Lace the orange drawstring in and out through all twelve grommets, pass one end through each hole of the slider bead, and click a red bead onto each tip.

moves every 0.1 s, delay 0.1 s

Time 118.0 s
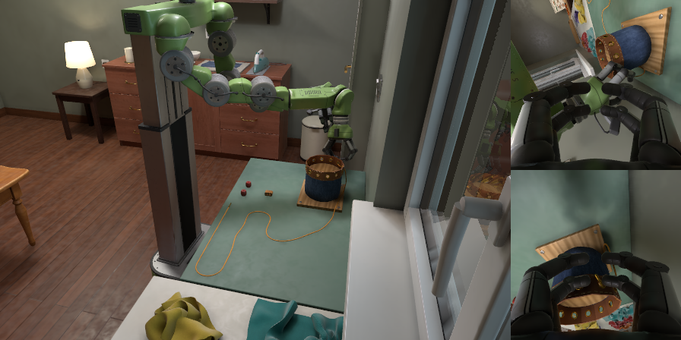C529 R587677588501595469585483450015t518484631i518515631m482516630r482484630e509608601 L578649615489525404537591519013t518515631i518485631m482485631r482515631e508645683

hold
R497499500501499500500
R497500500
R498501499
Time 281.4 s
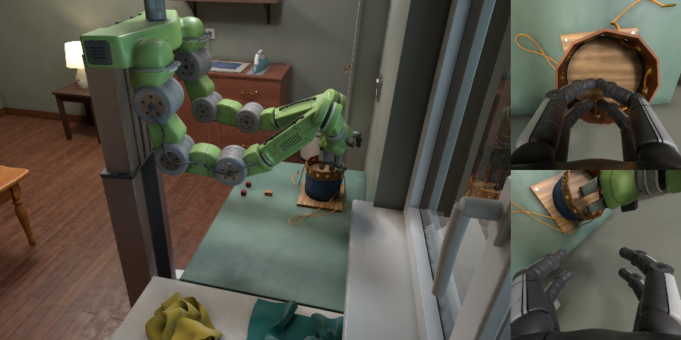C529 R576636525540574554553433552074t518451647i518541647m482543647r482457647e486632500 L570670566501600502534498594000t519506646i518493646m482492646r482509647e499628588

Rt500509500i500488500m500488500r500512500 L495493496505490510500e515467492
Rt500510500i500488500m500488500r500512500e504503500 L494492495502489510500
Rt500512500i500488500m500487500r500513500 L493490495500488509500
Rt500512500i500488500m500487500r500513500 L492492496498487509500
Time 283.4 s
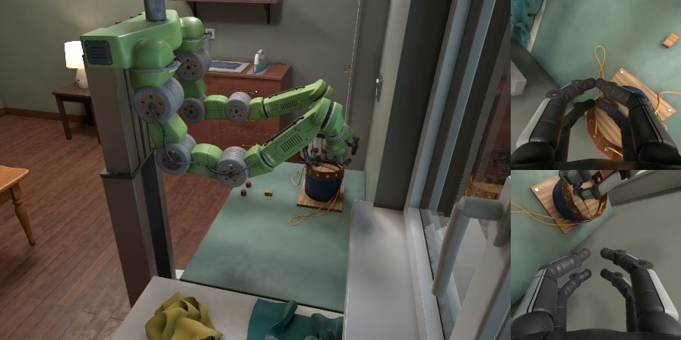C529 R576636525540574554553433552014t518485647i518515646m482515646r482485646e487633500 L555660557492585448465546582000t519506646i518493646m482492646r482509647e485624599

L488498500485494497500
L488498500486494497500
L488498499486494496500
L487499499486494496500
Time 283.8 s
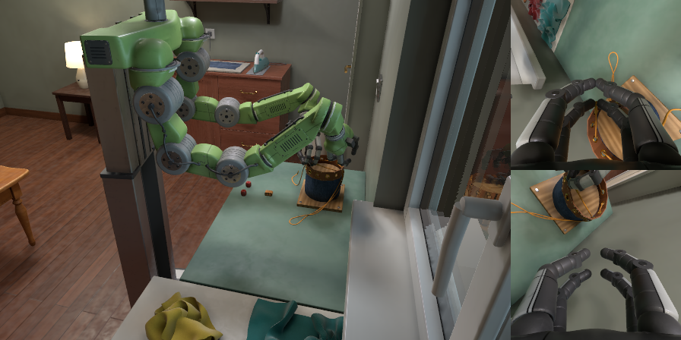C529 R576636525540574554553433552014t518485647i518515646m482515646r482485646e487633500 L551659557501573432460563567000t519506646i518493646m482492646r482509647e475630603

L488498499486494496500
L491497498487493496500
L497497496490491496500
L508497491495487495500
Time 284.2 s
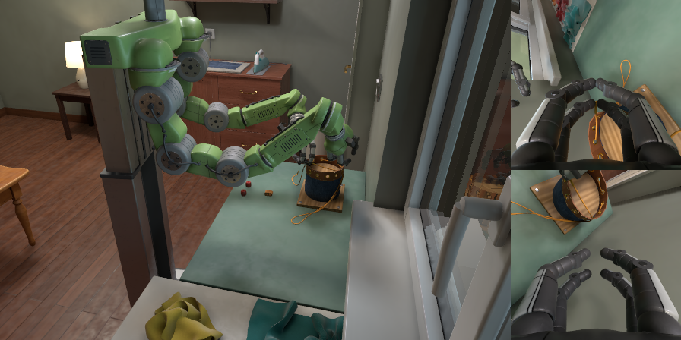C529 R575636525540574554553433552014t518485647i518515646m482515646r482485646e487633500 L547658556512559420459576550000t519506646i518493646m482492646r482509647e464636605

L521498486500483495500
L534500480507477494500
L543499477511472493500
L544497476513469491500
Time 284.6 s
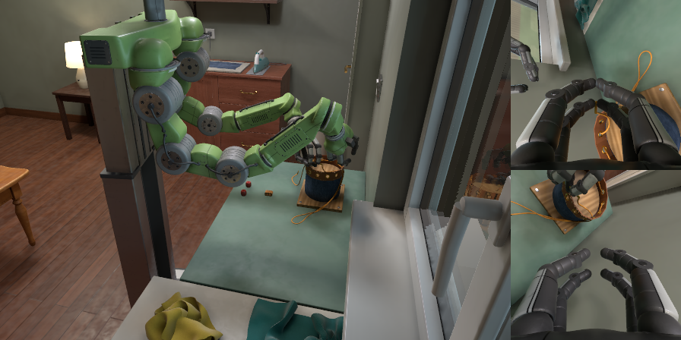C529 R575636526540574554553433552014t518485647i518515646m482515646r482485646e487633500 L556657550534557425454580540000t519506646i518493646m482492646r482509647e459639603

R499498500 L541496477512468488500
R500490502501500500500 L532495479511469485500
R501480505502499501500 L522495483510470483500
R501466512502500503500 L511497487509470482500
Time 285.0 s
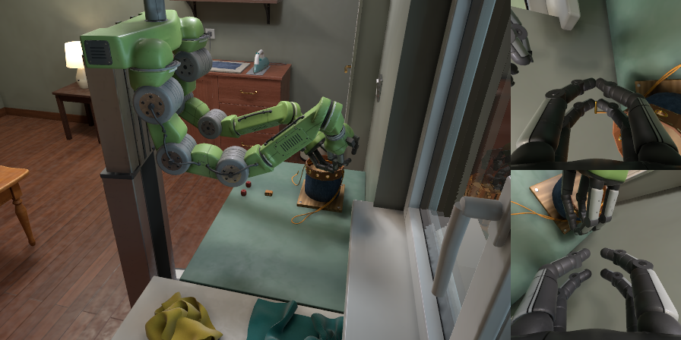C529 R576635526540573555553432551014t518485647i518515646m482515646r482485646e487632500 L574657542568560457450580532000t519506646i518493646m482492646r482509647e462640598

R499456519501501506500 L501499492508471481500
R495456527496505510500 L490502497507472481500
R489466534491510513500 L482505502507472481500
R484484540485515515500 L477508507508471483500
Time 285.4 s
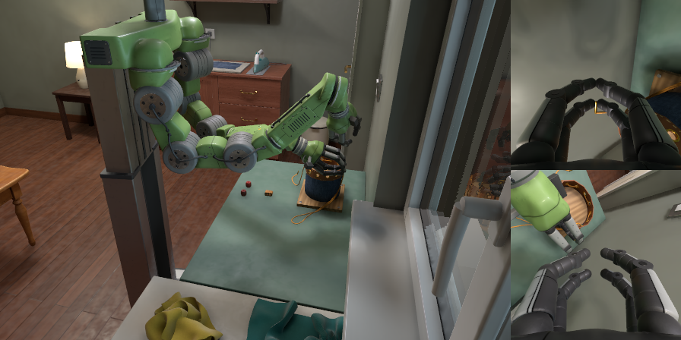C529 R576621531536575555558435550014t518485647i518515646m482515646r482485646e493619503 L577656540588546491458587525000t519506646i518493646m482492646r482509647e461644591

R480504542481518516500 L474510511508471485500
R478525541480519517500e484472540 L474511512509473489500e507513475
R477540538481519516500e483479536 L477511511510476493500
R478549533482516516500e491492531 L483509508509480497500i500503499
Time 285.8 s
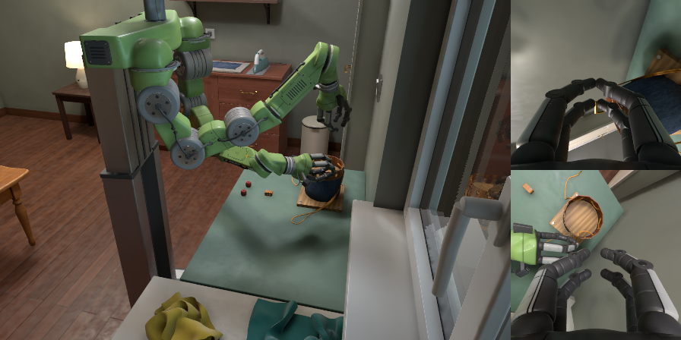C529 R568620548526593526582465545014t518485647i518515646m482515646r482485646e491607518 L567661545591523534469593521000t519506646i518493646m482492646r482509647e462649584

R480552529485513515500 L489506506507485500500
R483553523489508514500 L494503504504491501500
R485548517494504512500
R490535510497502507500 Li500504498
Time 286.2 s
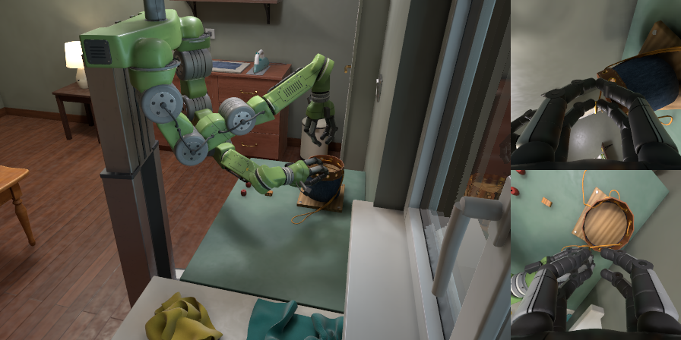C529 R560641559507600502594493533014t518485647i518515646m482515646r482485646e489605529 L562664548582517554466591523000t519506646i518493646m482492646r482509647e465649577

R495521503
R498509500
R499504499501499500500
hold
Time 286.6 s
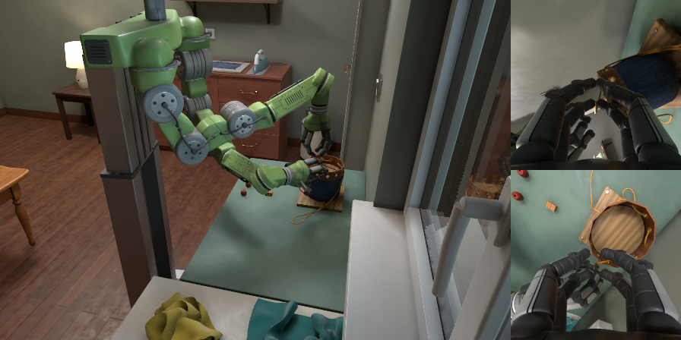C529 R557652562501600499595500531014t518485647i518515646m482515646r482485646e489609531 L562663548582517555465591523000t519506646i518493646m482492646r482509647e465649576

Li500503499
hold
hold
hold
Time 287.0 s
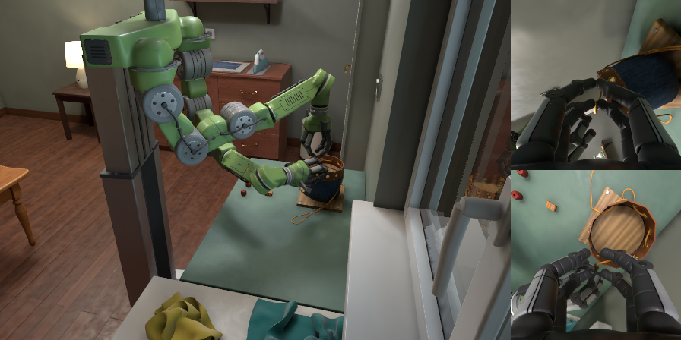C529 R558653562501600499595500532014t518485647i518515646m482515646r482485646e489609531 L562663548582517555465591523000t519506646i518493646m482492646r482509647e465649576

R498504501497502499500
R498510502493503498500
R498512503493503498500
R499511502495502499500
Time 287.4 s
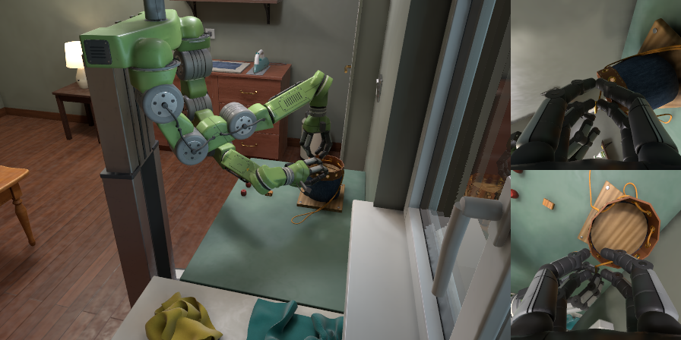C529 R558654562502600495595500530014t518485647i518515646m482515646r482485646e489610532 L562663548582517555465591523000t519506646i518493646m482492646r482509647e465649576

R499511501
R499511499
hold
hold
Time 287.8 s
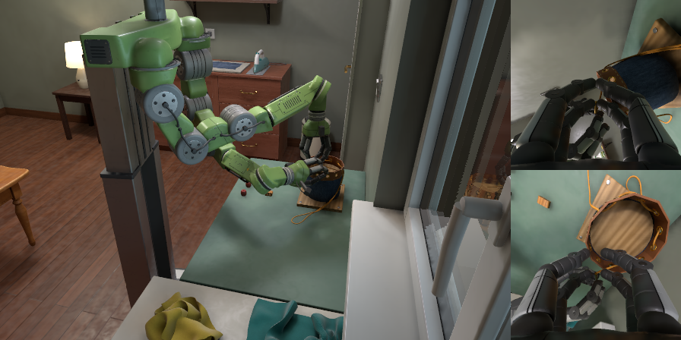C529 R558660562502600490596501528014t518485647i518515646m482515646r482485646e489612533 L562663548582517555465591523000t519506646i518493646m482492646r482509647e466649576

hold
hold
Rt500505500i500496500m500496500r500504500
R499500500
Rt500505500m500496500r500504500
